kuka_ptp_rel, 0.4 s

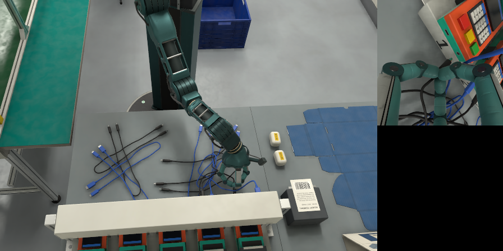R joints -49 43 72 24 -87 77, 502 488 51, 58 26 -78, 71 -63 32, 1, tips 0 -10 138, 4 3 135, -10 6 138. Torso joints 542. Base. Camera 933 428 1086, -50 -15 -85, -35 94 4

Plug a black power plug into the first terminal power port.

PTP_REL {A1 0.23, A2 -1.57, A3 2.31, A4 0.29, A5 1.95, A6 -5.02}
GRIP(0.0)
